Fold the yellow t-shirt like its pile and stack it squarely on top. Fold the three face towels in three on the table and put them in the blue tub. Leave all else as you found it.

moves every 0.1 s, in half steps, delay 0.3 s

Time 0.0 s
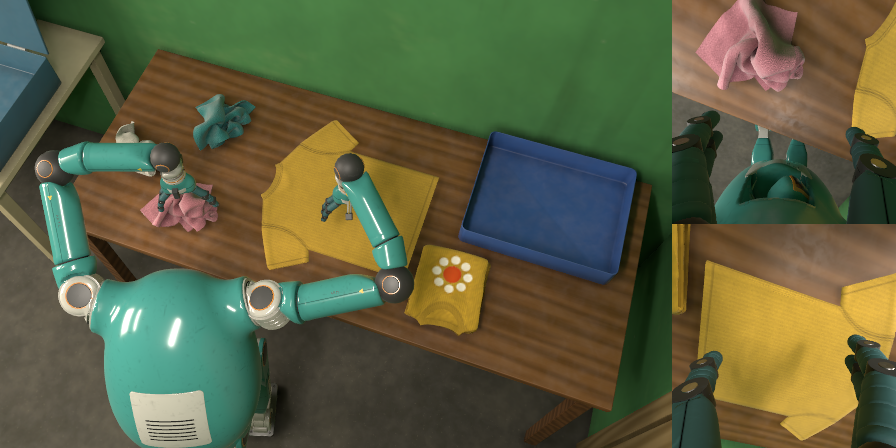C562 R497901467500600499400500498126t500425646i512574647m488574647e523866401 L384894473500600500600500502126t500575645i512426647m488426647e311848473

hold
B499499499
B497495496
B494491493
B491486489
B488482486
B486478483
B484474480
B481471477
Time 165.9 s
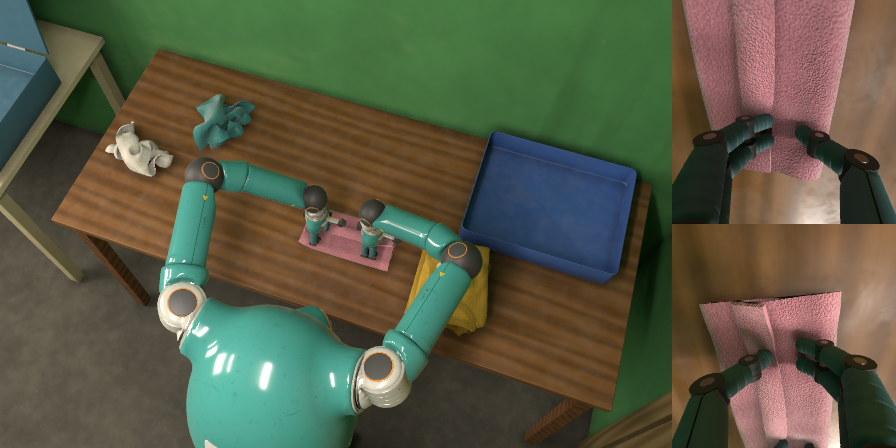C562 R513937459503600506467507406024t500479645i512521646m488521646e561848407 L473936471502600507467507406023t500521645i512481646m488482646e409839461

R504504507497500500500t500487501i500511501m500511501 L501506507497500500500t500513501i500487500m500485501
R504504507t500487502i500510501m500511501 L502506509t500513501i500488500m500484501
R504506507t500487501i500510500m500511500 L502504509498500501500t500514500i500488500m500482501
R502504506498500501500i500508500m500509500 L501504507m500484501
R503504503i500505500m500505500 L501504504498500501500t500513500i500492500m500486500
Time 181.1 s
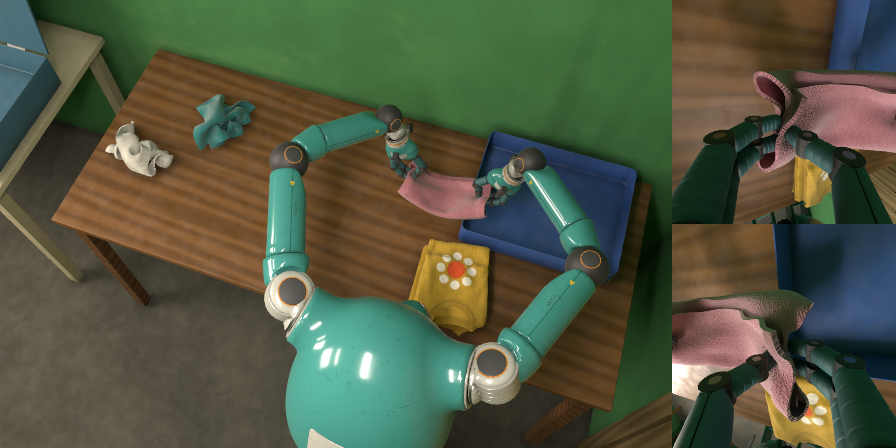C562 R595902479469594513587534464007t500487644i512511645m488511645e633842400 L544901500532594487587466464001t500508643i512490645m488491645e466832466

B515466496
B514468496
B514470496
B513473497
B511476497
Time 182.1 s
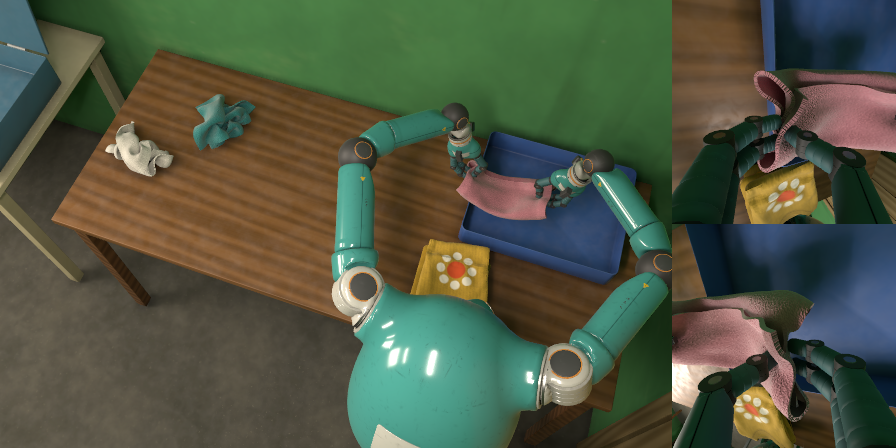C562 R632902478469594514586534462007t500487644i512511645m488511645e667842398 L582901500531594486586466462001t500508643i512490645m488491645e501832469

B502496500
hold
hold
hold
hold
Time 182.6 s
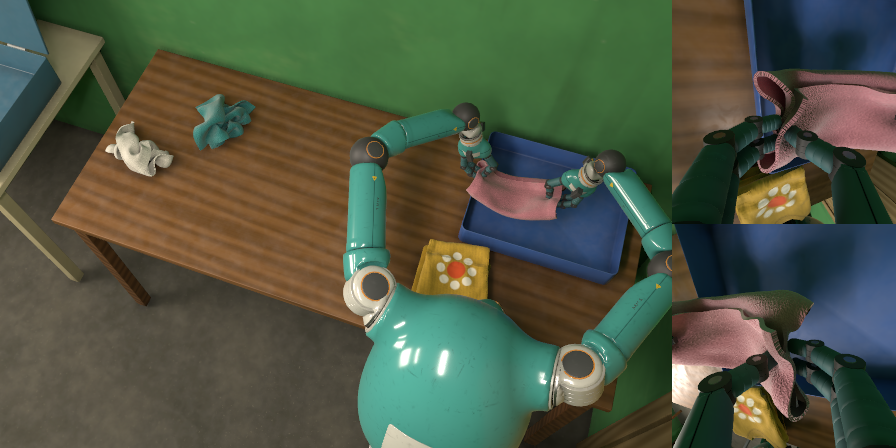C562 R637902478469594514586534462006t500487644i512511645m488511645e673842398 L588901500531594486586466462001t500508643i512490645m488491645e508832469

hold
R529502509506498498500 L528502505506498498500
R555504519510496494500 L554504511512496498500
R572506523512496492500 L567506514514494498500
R570506524513496494500 L569506513514494498500
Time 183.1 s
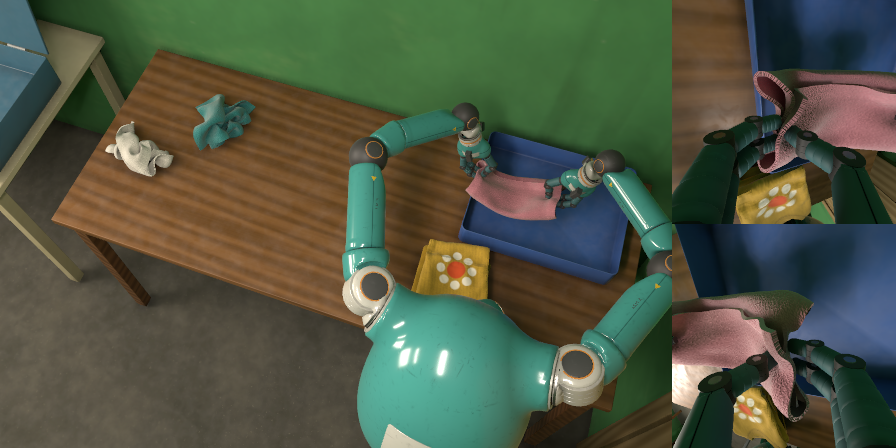C562 R637902478469594514586534462006t500487644i512511645m488511645e673842398 L588901500532594486586466462001t500508643i512490645m488491645e508832469

R569506523513496494500 L566506512515494495500
R566506522512496492500 L564506514515496495500
R568506521512496492500 L564506514515496495500
R565510524512496492500 L563510515516494497500
R550528528513498491500 L548528519514496498500
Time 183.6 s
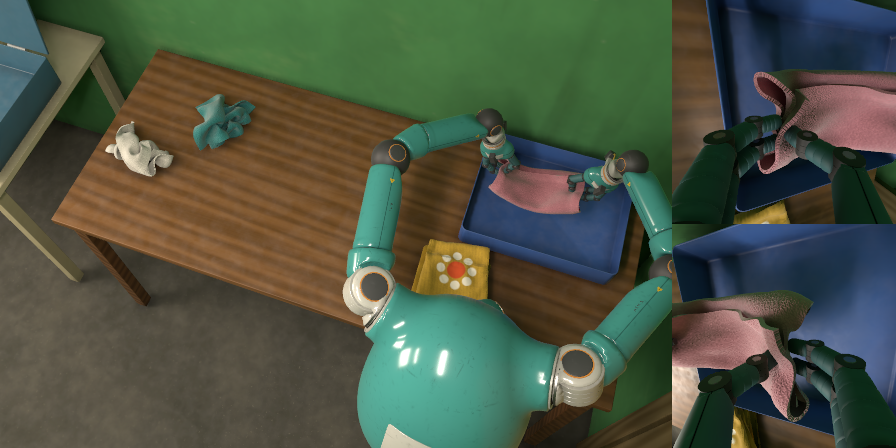C562 R656904484474594524590532470006t500488644i512511645m488511645e675844396 L605903504535594500587468462000t500508643i512490645m488491645e521833468

R531548534513500491500 L532546528514498498500
R524558537511500491500 L523558533516498500500
R523552536511502491500 L522554532514498498500
R514532522508502494500 L514534520510500499500
R506512508
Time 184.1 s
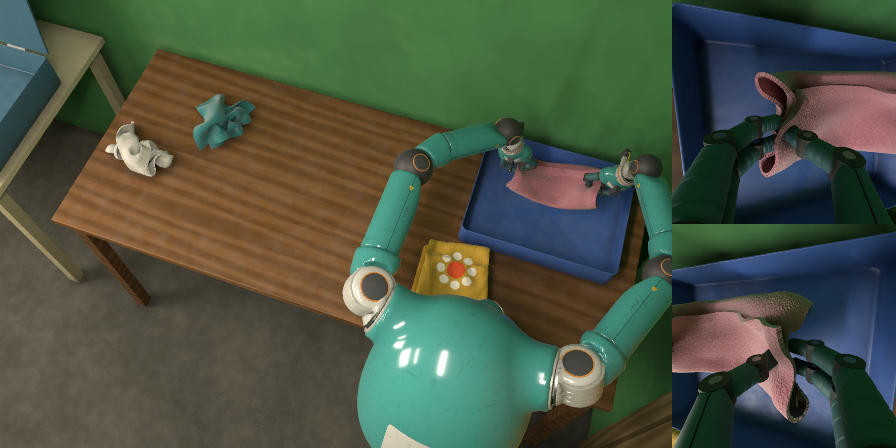C562 R670912492480592533592529475006t500488644i512511645m488511645e673849398 L618910510536592513588472461000t500508643i512490645m488491645e535839465

R500500500
Ri500484493
hold
hold
hold
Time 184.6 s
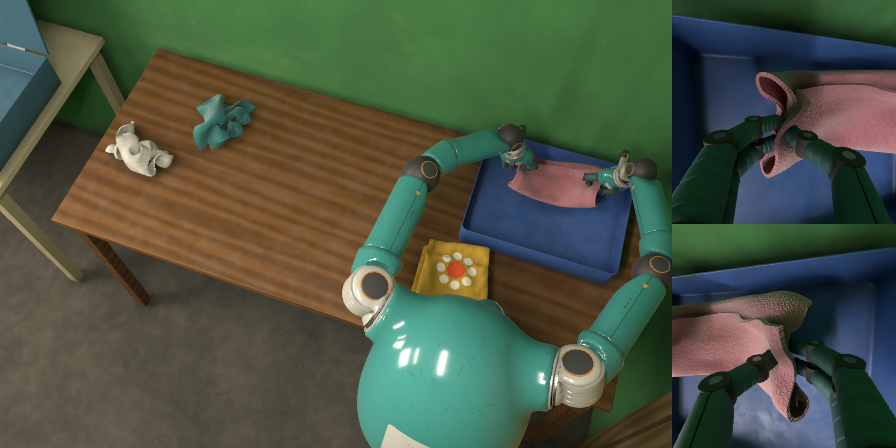C562 R672917495484592537593526475006t500488644i512511645m488511645e669854401 L621916514536591519588474459000t500508643i512490645m488491645e540845463

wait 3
R500500500500498500500
R500502500 L500502500
R498520501503500500500 L500520500502500499500
R498540501 L499540498
R498554501502500499500 L499554498502500499500
R501552502 L498550501
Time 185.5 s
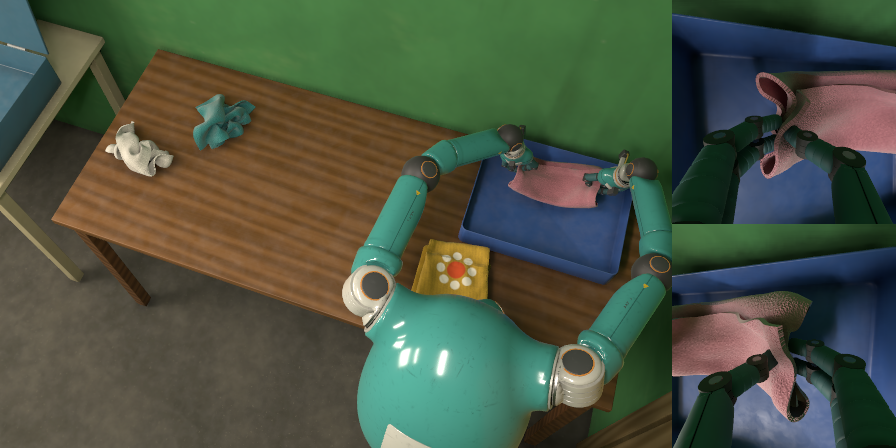C562 R672918495484592537593526476006t500488644i512511645m488511645e669854401 L621916514536592519588474459000t500508643i512490645m488491645e540845463

R502544499504498499500 L498544501503500500500
R502534499 L498534501504500499500
R503530497 L497530500
R503528500502500499500 L496530501502500499500
R501520502 L497520500
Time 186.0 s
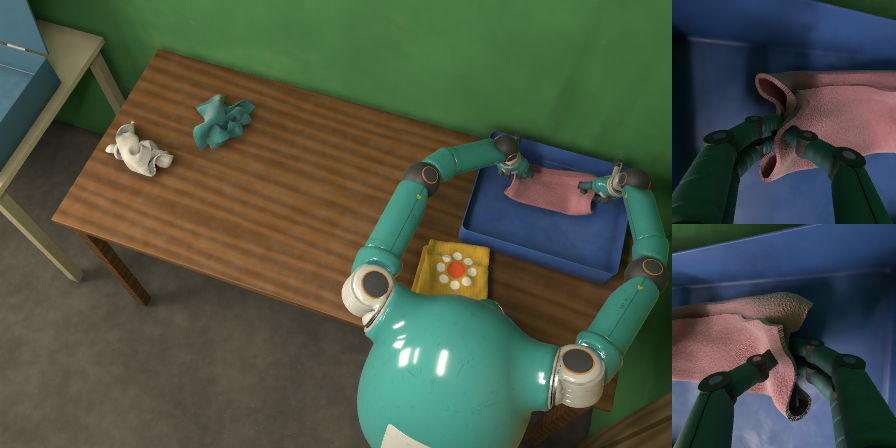C562 R672930496484591539594526476006t500488644i512511645m488511645e668861401 L620928514536591520588474459000t500508643i512490645m488491645e541852463

hold
R500500500
hold
hold
R502500499500502497500t500519490i500486493 L497500503503498503500t500483491i500514494m500513494
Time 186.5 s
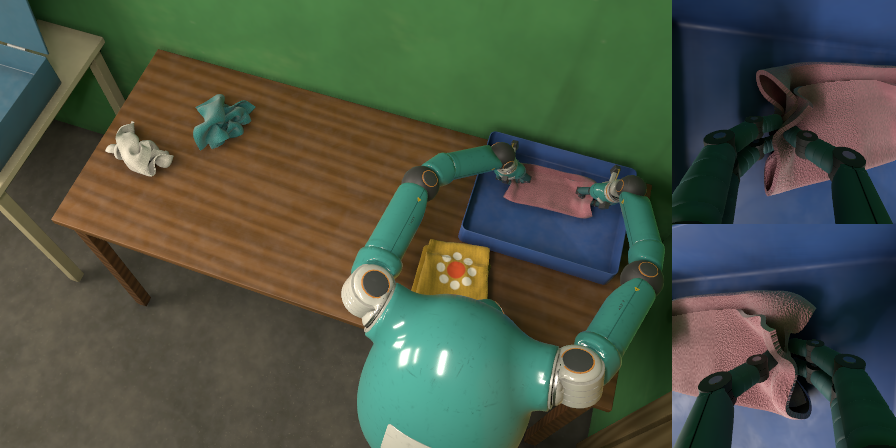C562 R673936495485590540594526477006t500488644i512511645m488511645e667864401 L620934514537590522587474459000t500508643i512490645m488491645e541855462

R506500498499504493500t500511495i500492497m500491497 L493500504505496506500t500492496i500507497m500506497
R510500497499504490500t500500499i500501500m500501500 L491498502506496508500t500504501i500498500m500497501
R510500497499502490500t500493501i500507501m500507501 L490498503505498509500t500510503i500493502m500492502
R507500496499504490500t500489502i500511501m500511501 L493498504505498509500t500516503i500487502m500486502
R506500498497504490500t500489501i500511500m500511500 L494502502503496510500t500516502i500488501
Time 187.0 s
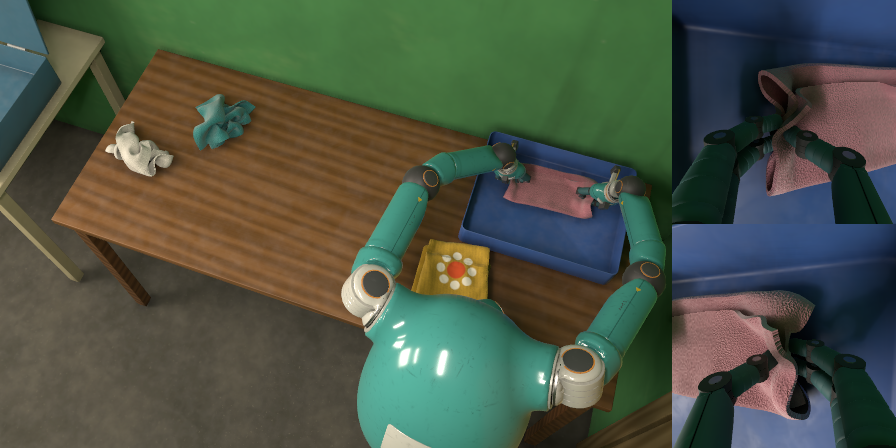C562 R673935495488591540594524475007t500488644i512511645m488512646e668863401 L619934514535591524588477460000t500508643i512490645m488491645e541854462

R506500498495504488500t500493501i500506500m500506500 L497502500503494510500t500509500i500493500m500493500
R504500499495504488500t500498500i500501500m500501500 L497500500503496510500t500502500m500498500
R503500497497504490500t500501500 L496498501505496512500t500498500
R505502496497504490500t500502500 L494500502505496512500
R509502495497506490500 L491502502503496510500
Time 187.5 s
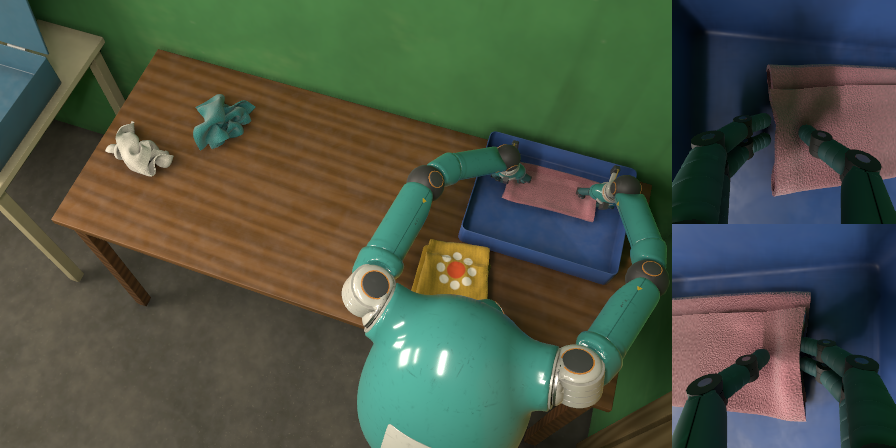C562 R676936494498592538595514472031t500475646i512523646m488523647e669861401 L617934515526592528591486462030t500525646i512478647m488478647e544852461

R512500495497504490500 L485500505503496510500
R515498495497504490500 L484498506503496510500
R518498493497504490500 L484498506503496510500
R516500494497504490500 L483500504503496510500
R516500494497504490500 L485500505505496509500
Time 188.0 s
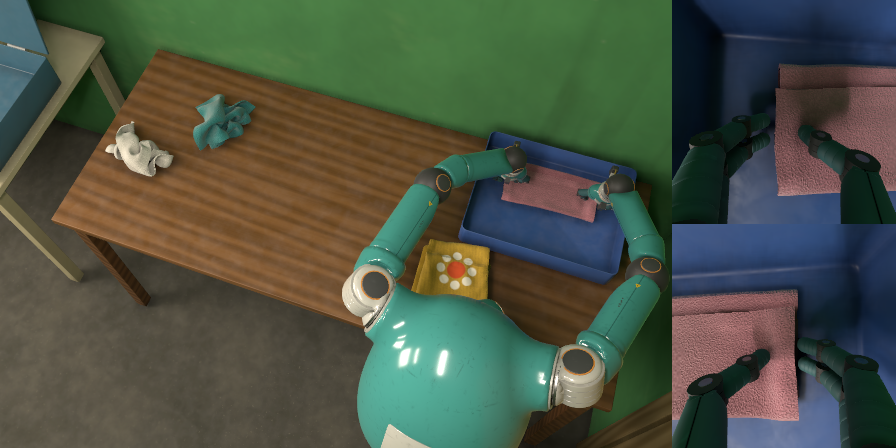C562 R678936493509593535595503468028t500477646i512522647m488522647e668859402 L614934516515593533594498465029t500523646i512478647m488478647e548852459

L491500502
hold
R502500499 Lt500499499
hold
R500496500 L500496500
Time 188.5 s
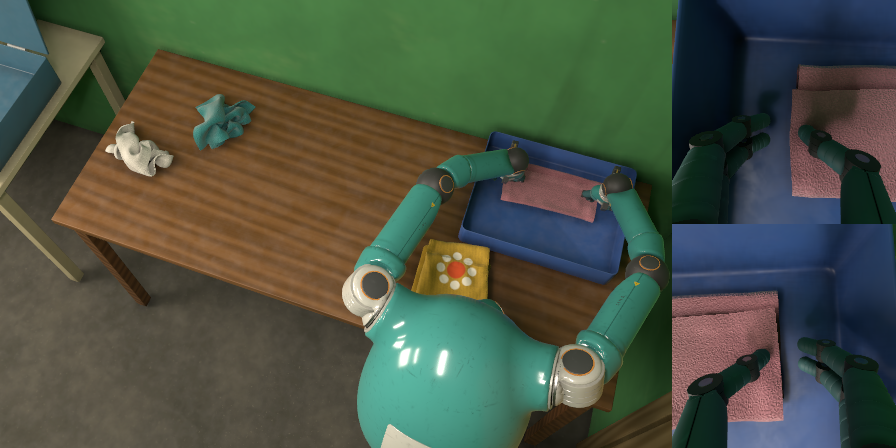C562 R682935492517593532593495465028t500477646i512522647m488522647e668858402 L610934517507593536595505468029t500524646i512478647m488478647e549851458

R497478500497500503500 L500478497497500500500e498480501
R495456497497498505500 L502456496494500500500e494464502
R495442497498498507500 L502444496495502497500
R493444495497498505500 L502448493493502498500
R493442498497498505500 L502446496493502498500t500500501
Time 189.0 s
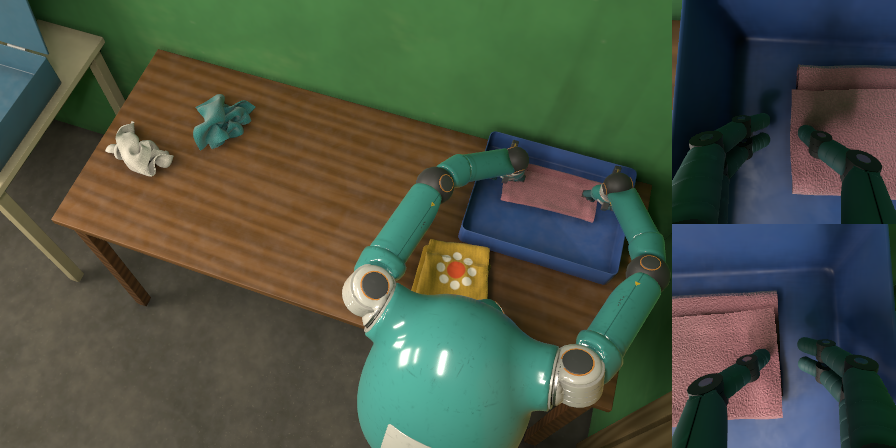C562 R682934491516594531594495465028t500477646i512522647m488522647e668857402 L610932517507593535595505468028t500523645i512478647m488478647e549849459

R492444497497500505500 L500446494493504498500
R484446487497514508500 L491448489494514502500
R472448479493528511500 L482450481494526508500
R468448475493532511500e506456492 L475450480493534511500
R465448474493534511500 L473450478495534512500
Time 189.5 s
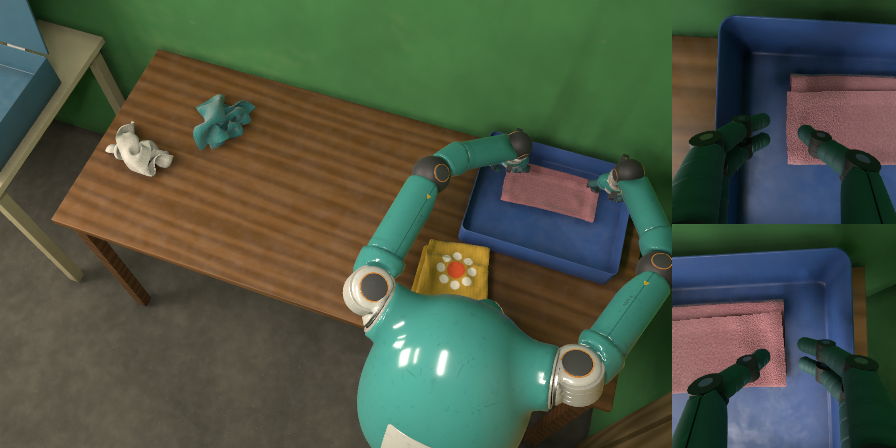C562 R680918491511595529594500466028t500477646i512522647m488522647e671849400 L611917515510595530594501466028t500523646i512478647m488478647e545839460

R467448473493534511500 L473450478495534512500
R467448473495534512500 L476450478493534511500
R468448475495534512500 L475452480493534511500
R466450476493534511500t500496500i500504500m500504500 L475454480493534511500t500504500i500497500m500496500
R468464480492534509500 L480466480495534510500
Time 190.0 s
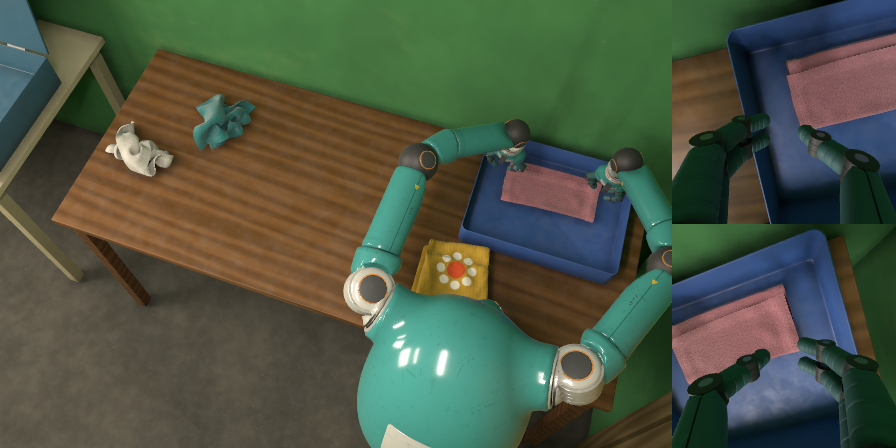C562 R671904484509597522580506441028t500477646i512522647m488522647e672838398 L605904509509597522580506441028t500523646i512478647m488478647e537829463

R469478485495536507500m500503500 L486478483495536507500i500497500
R471486488497538505500 L488486486495538507500
R472486489495538504500 L488486486495538507500
R471486488494536505500 L487486485497536505500
R470486489495536507500 L487486485495536504500e486486499
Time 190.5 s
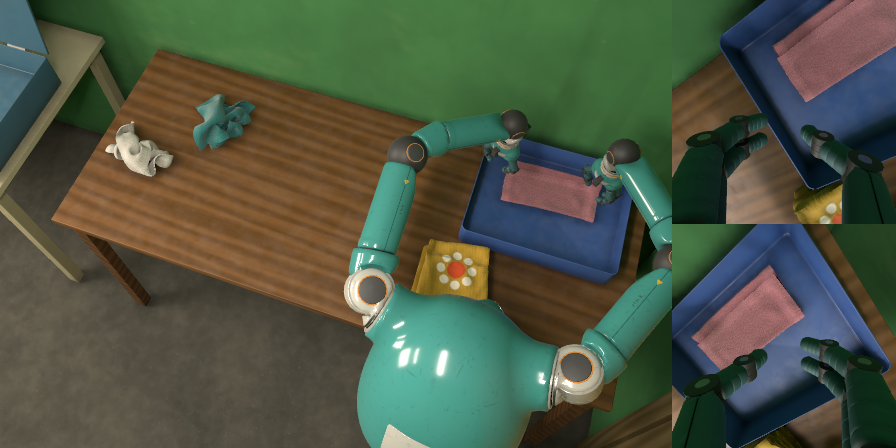C562 R662894478506599515556509418035t500473646i512525647m488526647e672831397 L599893504506599515556509418035t500526646i512475647m488475647e530823463

R470486489497538505500 L487486485495538504500e487490500
R471486488495538504500 L490486485497538505500
R471488488495538504500 L487488485495536507500
R471486488497536505500 L488486486494536505500
R471486488497536505500 L490484485495538504500
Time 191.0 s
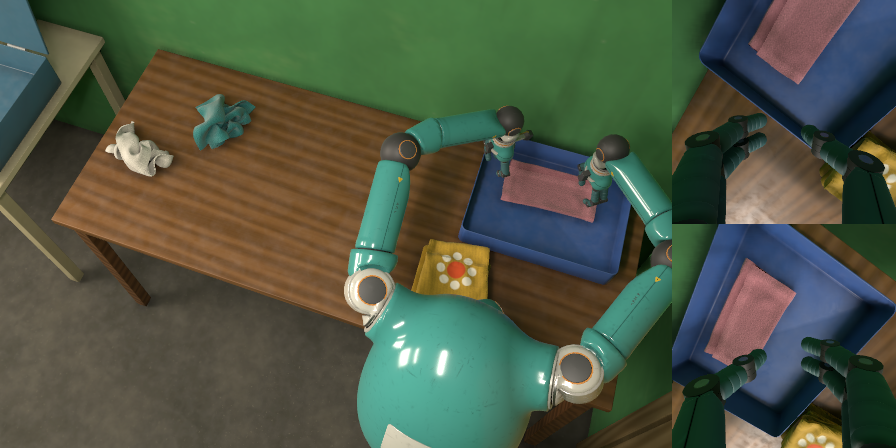C562 R654889475506599509520507402036t500473646i512526647m488526647e669827398 L596889499506599509520507402036t500527646i512474647m488474647e525820464

R471484488495538507500 L489486483497538505500
R471484488495538507500 L487486485497536505500
R471486488495538504500 L487486485497536505500
R471486488495536504500 L490486485495538507500
R472488489495534504500 L490486485495534504500
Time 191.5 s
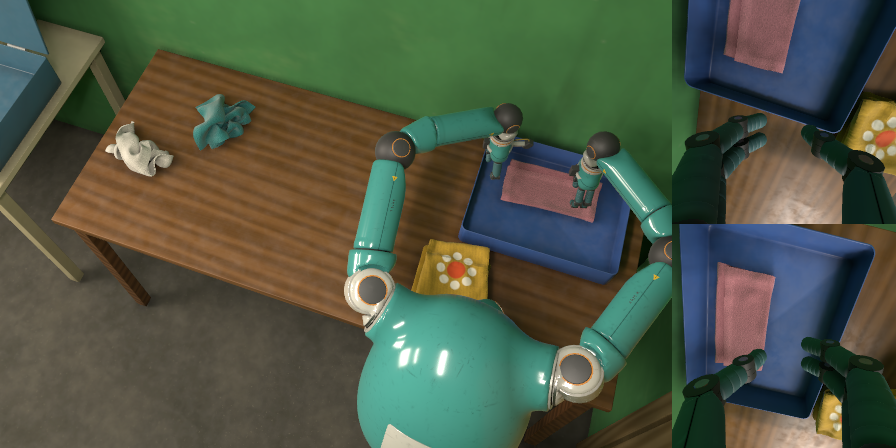C562 R647886472503600504489504401036t500473646i512526647m488526647e668825399 L593886495504600504488504401036t500527646i512474647m488474647e523820464

R484492493498522504500 L494492490497520503500
L497498497498508501500
hold
hold
hold
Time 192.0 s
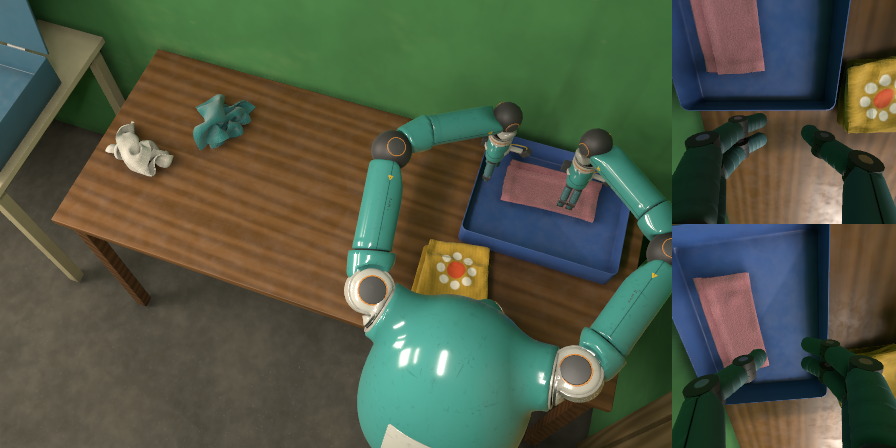C562 R640882469500600500460500409036t500473646i512526647m488526647e666823399 L590882491500600500460500408036t500527646i512474647m488474647e521819464

B500501500
B500503500
B500505500
R498500501 B499507501
B499509501
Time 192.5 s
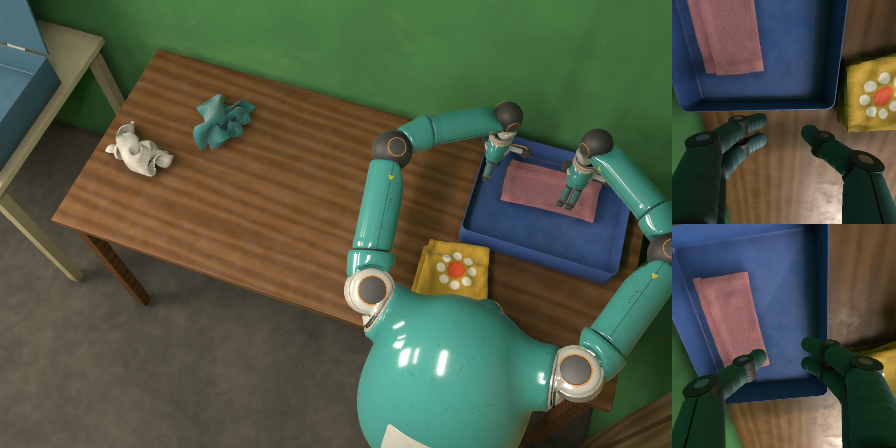C562 R640882469500600500459500409036t500473646i512526647m488526647e666823399 L590882491500600500459500409036t500527646i512474647m488474647e521819464

B499511501
B500513501
L498500501 B500515501
B499517501
B499518501
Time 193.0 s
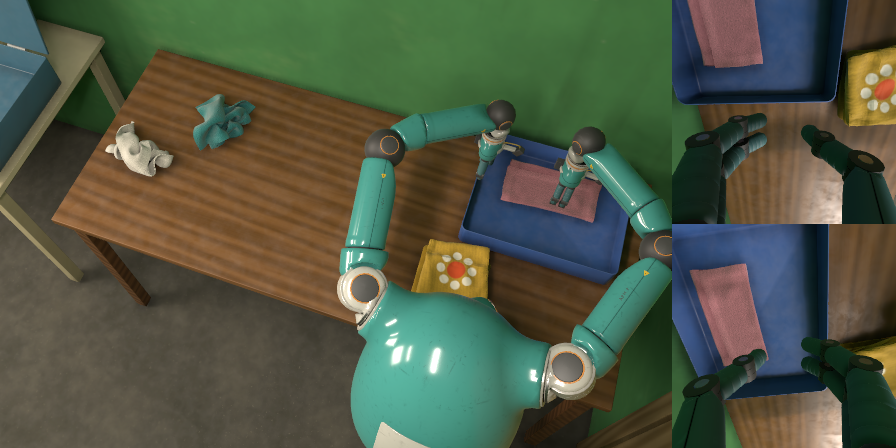C562 R635882471500600500460500408036t500473646i512526647m488526647e662823401 L585882493500600500459500409036t500527646i512474647m488474647e517819465

B499520501
B499522501
B499524501
B499525502
B498527502
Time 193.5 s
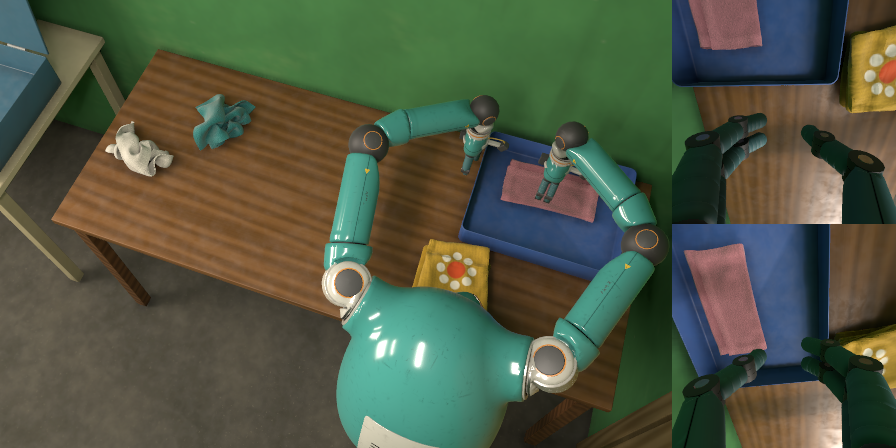C562 R626882475500600500460500408036t500473646i512526647m488526647e654823405 L575882497500600500460500408036t500527646i512474647m488474647e508819469

B498528502
B498530502
B499531502
B499532502
B498533502
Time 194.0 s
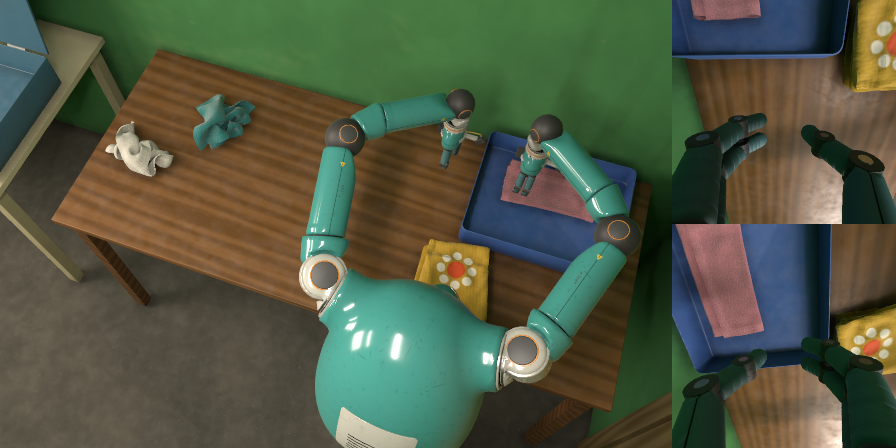C562 R611882480500600500461500408036t500473646i512526647m488526647e640823410 L561882502500600500460500408036t500527646i512474647m488474647e494819473

B498535502
B498536502
B498537502
B498538503
B498538503
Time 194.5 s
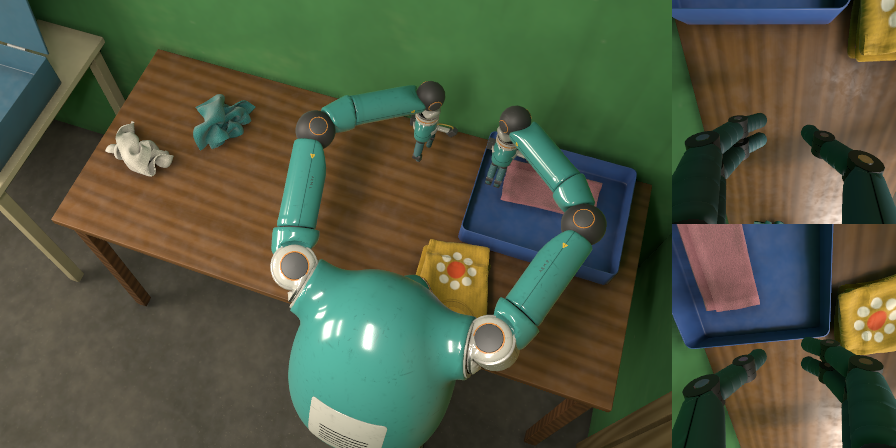C562 R594882487500600500461500408036t500473646i512526647m488526647e623823417 L543882508500600500461500408036t500527646i512474647m488474647e477819479

B498539503
B498540502
B498540502
B498540503
B498541503
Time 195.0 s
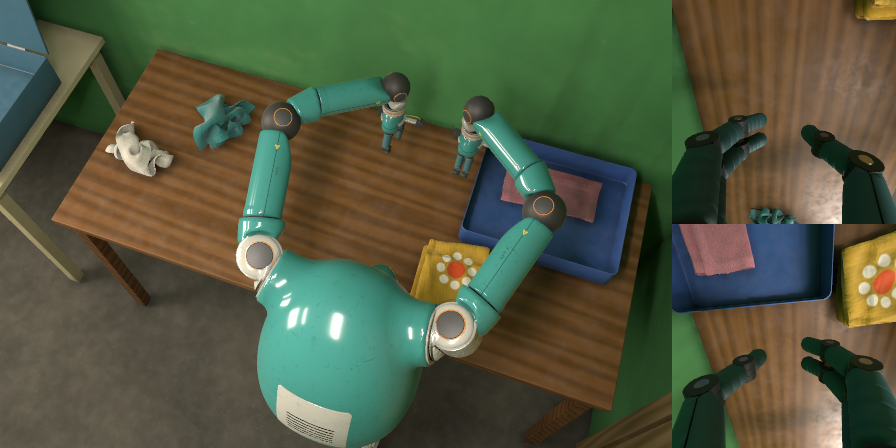C562 R571882496500600500462500407036t500473646i512526647m488526647e599823427 L520882516500600500462500408036t500527646i512474647m488474647e452819487

B498541502
B498541502
B498541503
B498541503
B498541503
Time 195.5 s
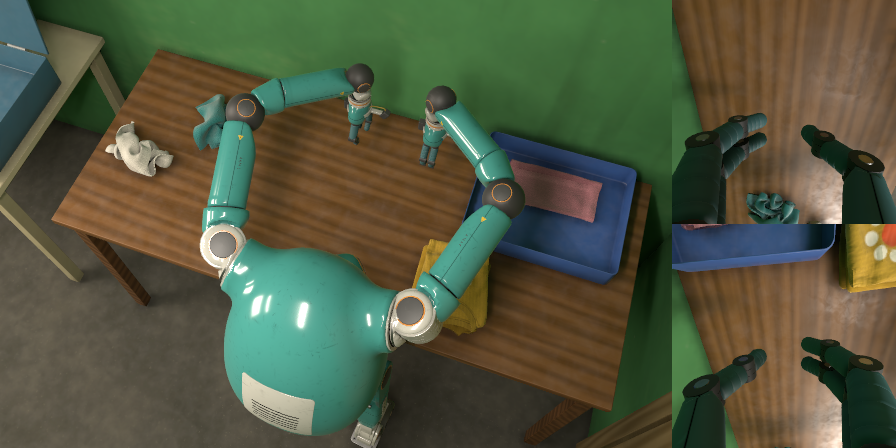C562 R551882503500600500463500407036t500473646i512526647m488526647e582823433 L500882523500600500463500407036t500527646i512474647m488474647e435819492

B498541503
B498541502
B498540502
B498539502
B498538503
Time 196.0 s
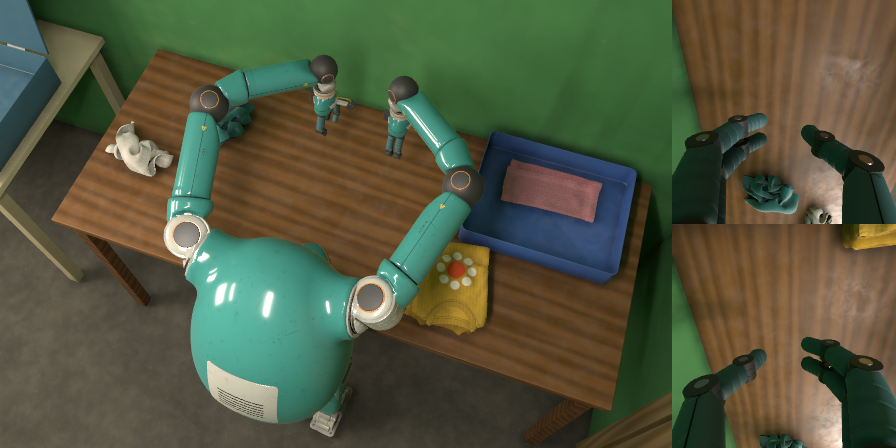C562 R529882511500600500464500407036t500473646i512526647m488526647e561823442 L477882531500600500464500407036t500527646i512474647m488474647e413819499

B498537503
B498537503
B498536502
B498535502
B498534502
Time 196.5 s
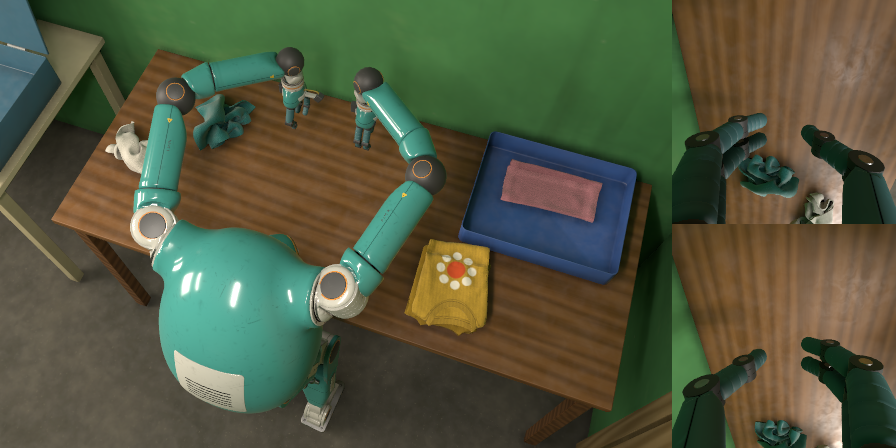C562 R506882519500600500465500406036t500473646i512526647m488526647e536823451 L454882538500600500465500406036t500527646i512474647m488474647e388819506

B498532502
B498531502
B499530502
B499528502
B499527502
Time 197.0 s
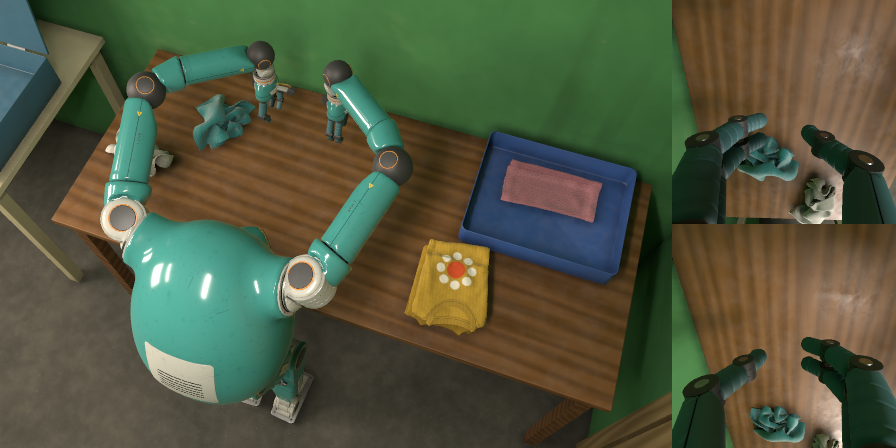C562 R489882524500600500466500406036t500473646i512526647m488526647e522823455 L438882543500600500465500406036t500527646i512474647m488474647e373819510

B499525501
B499524501
B498522501
B499520502
B499518502
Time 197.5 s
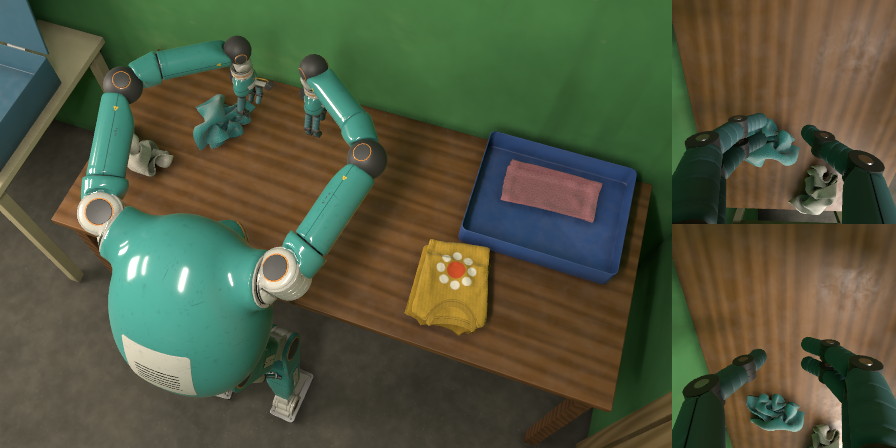C562 R474882529500600500466500406036t500473646i512526647m488526647e507823461 L423882547500600500466500406036t500527646i512474647m488474647e358819515

B499517501
B499515500
B500513501
B500511501
B499509501
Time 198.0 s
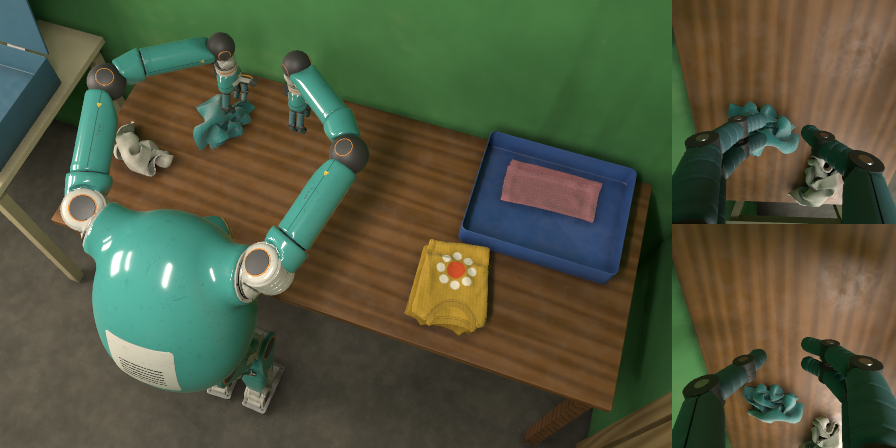C562 R464882532500600500467500406036t500473646i512526647m488526647e497823464 L412882550500600500466500406036t500527646i512474647m488474647e347819517

B499506500
B500504500
B500503500
hold
hold
